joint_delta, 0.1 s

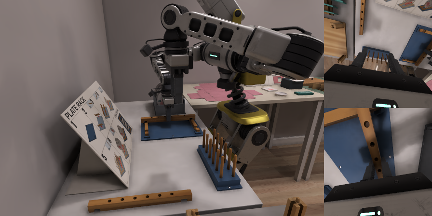R joints 82 25 -103 117 -104 79 99, 325 -50 44, 0 0 -100, -8 -100 0, 19. L joints 110 70 -87 109 -76 108 37, 380 330 282, 0 0 -100, -8 -100 0, 59. Torso joints 403. Base. Camera 518 854 447, -16 -92 -35, -98 19 -3

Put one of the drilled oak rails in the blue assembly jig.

R499492502494502501501481 L500501500500500500499500 B500500500
